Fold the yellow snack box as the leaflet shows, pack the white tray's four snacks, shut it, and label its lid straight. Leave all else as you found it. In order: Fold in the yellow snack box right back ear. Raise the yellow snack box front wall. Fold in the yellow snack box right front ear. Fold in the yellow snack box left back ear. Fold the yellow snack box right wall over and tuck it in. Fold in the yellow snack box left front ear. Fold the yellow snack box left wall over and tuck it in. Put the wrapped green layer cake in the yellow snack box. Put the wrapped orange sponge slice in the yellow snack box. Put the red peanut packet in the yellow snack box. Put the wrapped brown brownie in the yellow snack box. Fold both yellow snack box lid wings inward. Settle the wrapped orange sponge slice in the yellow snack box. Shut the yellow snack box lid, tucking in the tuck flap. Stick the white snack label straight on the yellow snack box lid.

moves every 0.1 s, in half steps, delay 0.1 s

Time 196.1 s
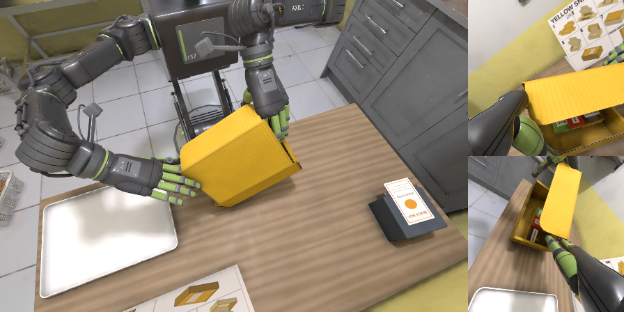C563 R455622294498600496600502500029t556604575i527643597m504653602r482644597l460624585e386598348 L513604325492600497456499590096t515512623i521394624m504394625r487393622l472395602e560576399

R531472515493498523500i494504495 L537526517495502519500i501495498
R532472517493498525500m511492508 L539528517494502521500
R534474518493500525500 L539532517492502521500
R537474517493500525500m511493507 L537534517492500521500
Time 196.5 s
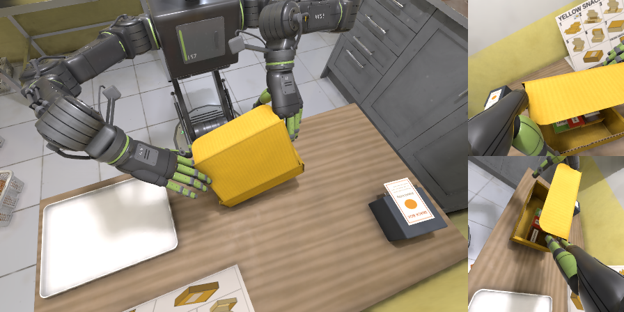C563 R462616297481598490598519499029t556604575i527644597m504653603r482644597l460624585e396590346 L522610328474596490457498590096t515512623i521394624m504394625r487393622l472395602e576586408

R537476517492500527500 L535536516492500521500e548540543
R535480516493500525500i493504495 L534534514492502521500
R531484515494498521500 L528532512495502519500
R527488514496500520500i493503495 L522530510496500515500i501496498
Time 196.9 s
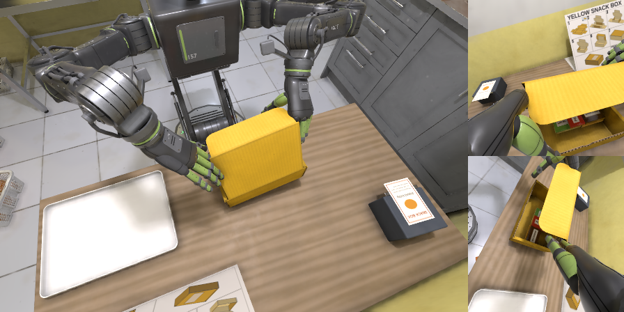C563 R469611300466593484594534498030t556604575i527644596m504653603r482644597l460624585e406583346 L529617331459590485458496591096t515512623i521393624m504394625r487393622l472395602e586595417

R522490510497500518500i493501497 L518524509494500513500
R514494508496500513500i493501498m511494506 L513518506495500509500i500497499
R509498507497500510500i493501498m511495505 L507510504498500506500
Ri494505492m510495504 L501504502499500504500
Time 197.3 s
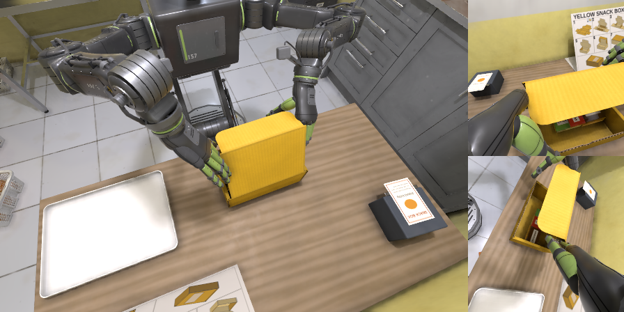C563 R473609301458589482591542496028t556604575i526642599m506652604r482644597l460624585e412581346 L532621332453586482458495591096t515512623i521394624m504394625r487393622l472395602e589600422

R498502501i494506490m509495504
R498502501i495507489
Ri495506490m509495504 L498498499
Ri495506489m508495504
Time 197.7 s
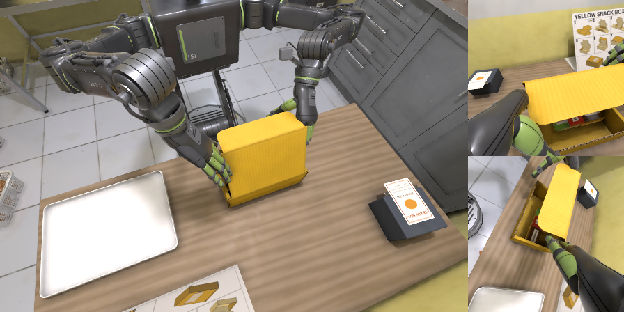C563 R473609301457589481590543496028t556604575i526642599m506653603r482644597l460624585e413580346 L532622332451585482458495591096t515512623i521393624m504394625r487393622l472395602e590601423

R492500500m508496504 L505498504
R481500495i495506489 L518496509i501498499
R471502492i496507489 L529494514
R465504490502500501500i496508488m507491509e479500502 L535494516
